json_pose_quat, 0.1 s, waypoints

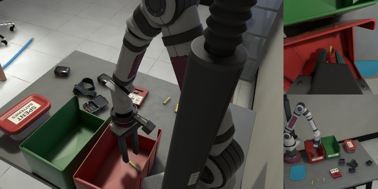R 206 100 54, -16 -8 -98, 45 -89 0, 30. Camera -204 237 699, 68 -27 -68, -32 -95 5
{"arm": {"position": [0.206, 0.100, 0.054], "rotation": [0.020, 0.969, 0.233, -0.086], "gripper": 0.030}}

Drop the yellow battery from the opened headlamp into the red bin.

{"arm": {"position": [0.206, 0.100, 0.124], "gripper": 0.060}}
